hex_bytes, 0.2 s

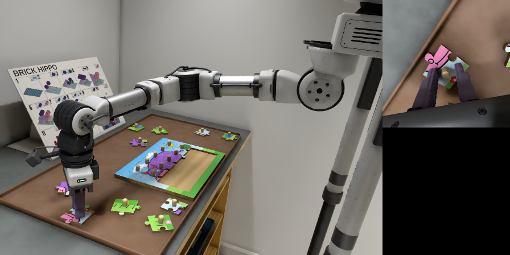R -218 453 605, 0 100 1, -47 -1 88, 27. Base. Camera 482, 4 35 94, 99 -10 0

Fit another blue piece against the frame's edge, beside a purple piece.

801800807800800800FFF800800800
